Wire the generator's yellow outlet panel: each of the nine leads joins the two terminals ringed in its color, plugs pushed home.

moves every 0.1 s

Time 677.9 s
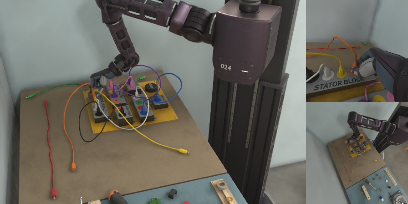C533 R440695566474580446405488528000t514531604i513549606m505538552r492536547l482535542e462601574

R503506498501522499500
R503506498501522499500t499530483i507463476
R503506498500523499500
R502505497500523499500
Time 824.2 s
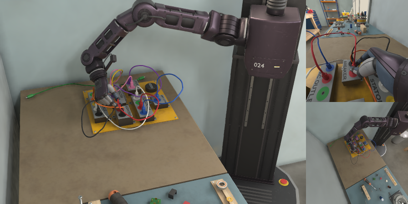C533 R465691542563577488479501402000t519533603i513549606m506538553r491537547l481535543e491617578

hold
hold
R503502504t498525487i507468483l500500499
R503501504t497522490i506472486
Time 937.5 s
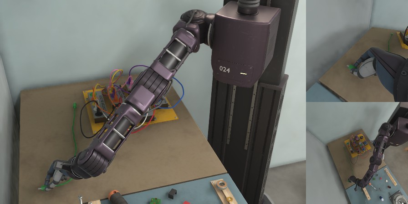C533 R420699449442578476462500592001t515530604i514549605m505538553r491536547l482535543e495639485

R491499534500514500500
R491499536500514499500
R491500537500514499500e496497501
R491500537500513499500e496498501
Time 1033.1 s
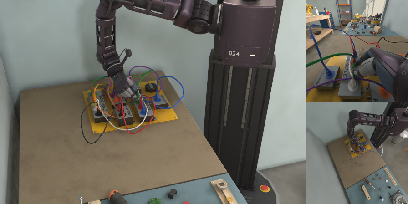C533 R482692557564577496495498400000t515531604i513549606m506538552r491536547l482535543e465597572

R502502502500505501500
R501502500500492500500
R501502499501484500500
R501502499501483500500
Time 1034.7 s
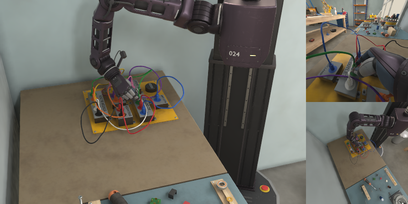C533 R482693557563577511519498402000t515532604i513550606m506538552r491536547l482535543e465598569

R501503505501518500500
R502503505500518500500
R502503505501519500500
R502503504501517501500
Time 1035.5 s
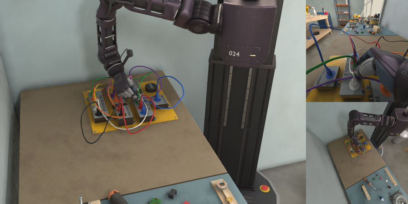C533 R482693557564577495496498400000t514532604i513550606m506538552r491536547l482535543e465598572

R500503501501488501500
hold
R501503502
hold
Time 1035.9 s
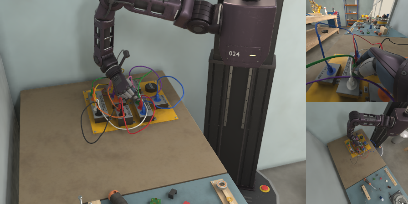C533 R482693557564577502506498400000t514532604i513550606m506538552r491536547l482535543e465598571

hold
R501504502501493500500
R501504501501486500500
R501505501501482500500
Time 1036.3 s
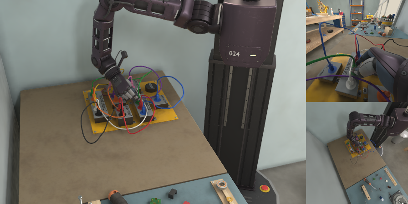C533 R482693557564577509517497402000t514532604i513550606m506538552r491536547l482535543e465599570

R501505501501484501500
R501505503501495501500
R501505504501508501500e499503510
R501505505501516500500
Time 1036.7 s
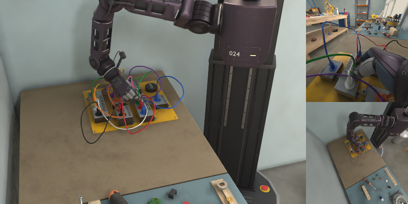C533 R482693557563577510519497402000t515532604i514550606m506538552r491536547l482535543e465599569

R501505506501519500500
R502505506501519501500
R502505505502519501500
R502505505502519501500
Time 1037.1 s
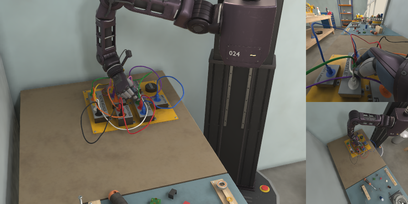C533 R482693558564577495494498400000t514532604i514550606m506538552r491536547l482535543e465598573

R502505504501517500500
R502505503501505500500
R502504502501491500500
R501504500501483501500
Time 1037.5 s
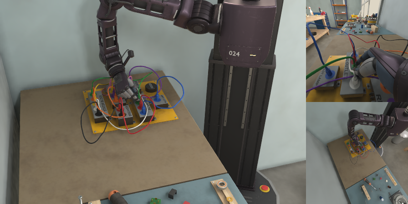C533 R482694558564577491489497401000t514532604i514550606m506538552r491536547l482535543e465599574

R500504500501482501500
R500504501502487501500
hold
R501503503
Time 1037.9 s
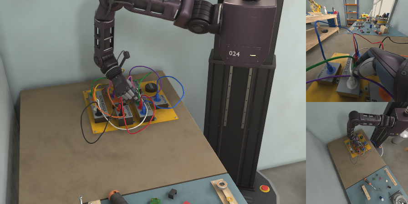C533 R482694557564577502506498400000t514532604i514550606m506538552r491536547l482535543e465599572

hold
hold
R501504502501494500500
R501504501501488500500
R501505500501485500500
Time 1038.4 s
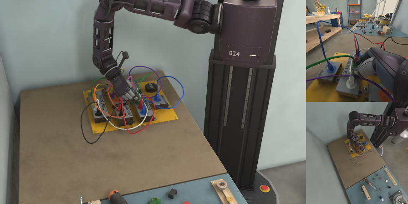C533 R482694557564577505510498401000t514532604i514550606m506538552r491536547l482535543e464599571

R501505501501486500500
R501505502501498501500
R501505504501511501500
R501505505500519501500
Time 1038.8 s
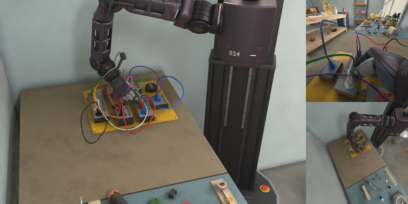C533 R482694557563577510517498402000t515532604i514550606m506538552r491536547l482535543e464600570

R502505505500521500500
R502505505501522500500
R502505504501520500500
R501505503501508501500
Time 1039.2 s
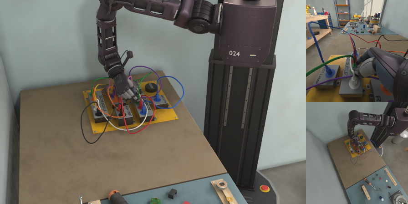C533 R482694558564577491490497401000t512533603i514551606m506538552r491536547l482535543e465599574

R500506501501495501500
R500506500502486501500
R500506500502484500500
R500505500501489500500
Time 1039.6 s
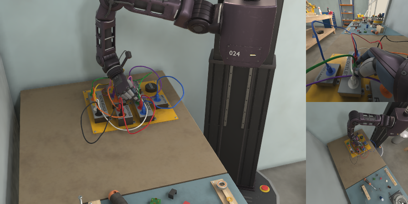C533 R482694558564577498499498400000t513534603i514551606m506538552r491536547l482535543e464599573

R500505501501495501500
hold
hold
R501504502t503530483i506464479
R501503501501500500500t502522489i505471485m500499502r500500501l500500501
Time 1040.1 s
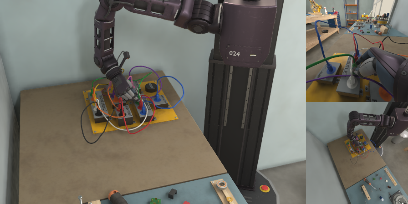C533 R482694558564577502506498400000t514534603i514551606m506538552r491536547l482535543e464599572

R501502501t500506497i501488495m500497504r500499503l500499503
R501501502t499493501i499501499m500500506r501498507l501497505
R501500502t499492501i499503499m500500508r500499505l501498505
R500498501t499491501
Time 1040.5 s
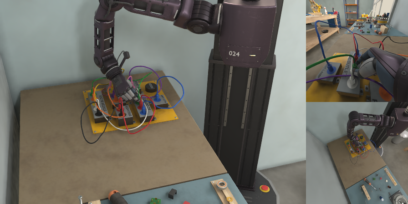C533 R482694558564577502506498400002t513530604i513553606m506537557r492534552l482533547e464599572

R499494500t499496500m500499503r500500502l500500502
R497489500t499497500m499500501
R495484500501500500500r500500502l500500501e504487497
R494480499
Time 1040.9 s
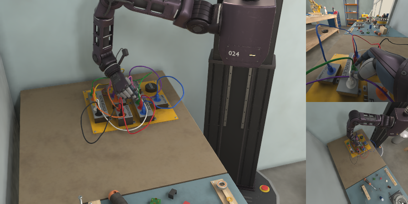C533 R481692558564577503506499400008t512525604i513555605m505536562r492534554l482532549e465596571

R495478499501500500500t500500501r500500501
R497479499t500501500
R498484499
R499489500
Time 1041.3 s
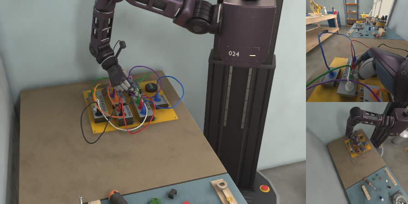C533 R479684558564577504506500400008t512525605i513554605m505536562r492534555l482533550e468590568

R501494500
hold
hold
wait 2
R501497500t500493500i500506500
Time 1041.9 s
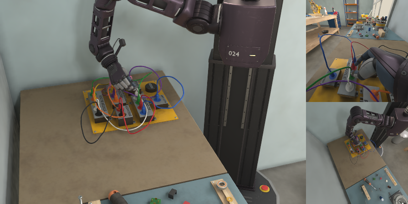C533 R479681558564577504506500400007t512525604i513554605m505536562r492534555l482533550e468588567

R501492500
R501483499
R501475499
R501468499
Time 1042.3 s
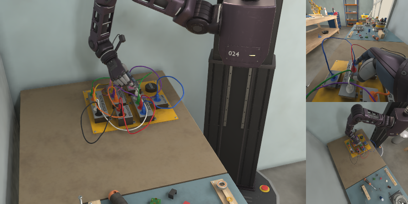C533 R479677558564577504506500400017t512519604i513560605m505537562r492534555l482533550e470584566

R503464500500500501500
R508464501500500503500
R514465502500500506500
R522468503500500510500
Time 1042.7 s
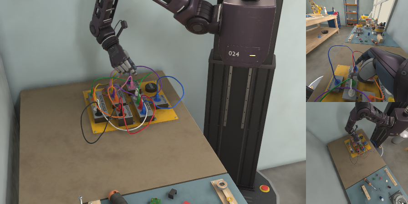C533 R480664558562579504506500400017t512519604i513560605m505537562r492534555l482533550e478572562

R528470504499500513500
R530473505499500514500
R527477505499499513500
R520484503500499510500e526481492
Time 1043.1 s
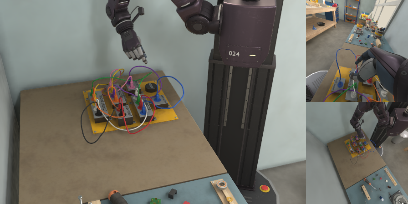C533 R490653560547588503506500400017t512519604i513560605m505537562r492534555l482533550e493558560

R513490501500499506500e515491489
Re505498491
hold
R501500500500500500500
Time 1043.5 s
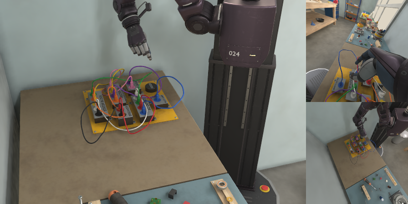C533 R494650560540592503507500400017t512519604i513560605m505537562r492534555l482533550e497555557

hold
hold
hold
hold
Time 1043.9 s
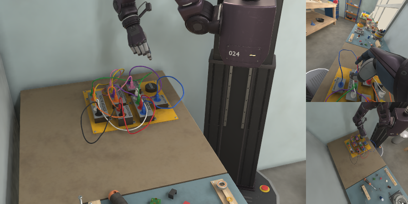C533 R494650560540592503506500400017t512519604i513560605m505537562r492534555l482533550e497555557

hold
hold
hold
hold
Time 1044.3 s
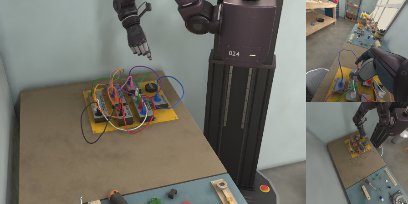C533 R494650560540592503507500400017t512519604i513560605m505537562r492534555l482533550e497555557

hold
hold
hold
hold
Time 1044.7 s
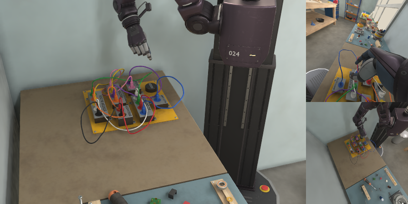C533 R494650560540592503507500400017t512519604i513560605m505537562r492534555l482533550e497555557

done
